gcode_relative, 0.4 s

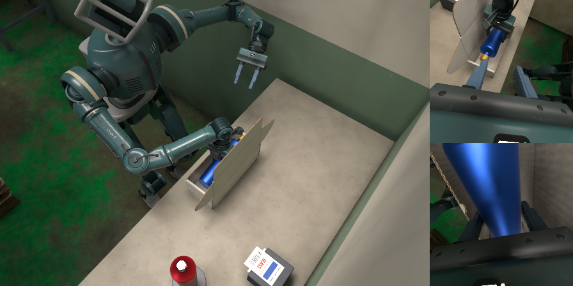R 504 -22 920, 5 -7 -100, 100 2 5, 70. L 422 215 1110, 17 -78 -61, -98 -22 0, 50. Base. Camera 908 -522 2077, -35 40 -84, 78 63 -2

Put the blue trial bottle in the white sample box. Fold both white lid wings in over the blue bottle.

T1 G91 G1 X0.0 Y-0.5 Z-53.3 A0.1 B1.0 C-0.2 S56.4
